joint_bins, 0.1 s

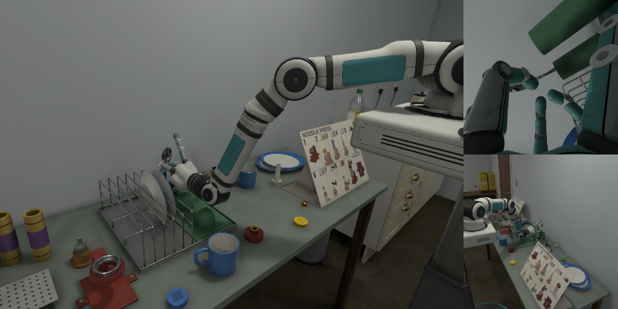R joints -40 92 66 -148 73 80, 726 388 138, 99 16 4, -16 99 2, 22, tips 0 -19 133, 111 -36 131, 11 15 133, -11 15 132, -111 -36 130. Torso joints 873. Base. Camera -98 817 552, 69 -63 -37, -65 -75 6

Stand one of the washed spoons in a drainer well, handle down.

127 123 136 129 130 130 36 128 128 128 128 128 128 128 128 128 128 128 128 128 128 128 128 128 128 128
